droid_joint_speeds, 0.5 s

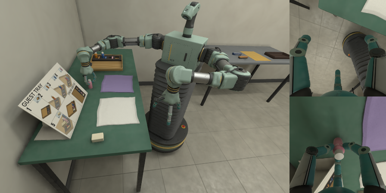R joints 75 66 -79 66 -127 103 58, 495 -567 60, 0 0 -100, 0 100 0, 26, tips 0 -19 146, 20 12 146, -18 10 146. L joints 98 29 -94 94 -119 109 -61, 523 132 169, 0 0 -100, 0 -100 0, 142, tips 0 82 147, 71 -41 147, -71 -41 147. Torso joints 339. Base. Camera 1070 282 715, -68 -37 -64, -54 84 7

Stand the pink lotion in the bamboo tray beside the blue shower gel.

[0.27, 0.04, -0.07, 0.05, -0.11, 0.30, -0.12, 0.92, 0.000, 0.000, 0.000, 0.000, 0.000, 0.000, 0.000, 0.000, 0.000, 0.00, 0.00, 0.00, 0.00, 0.00, 0.00, 0.00, 0.00, 0.000, 0.000, 0.000, 0.000, 0.000, 0.000, 0.000, 0.000, 0.000, 0.000, 0.000, 0.000, 0.000]
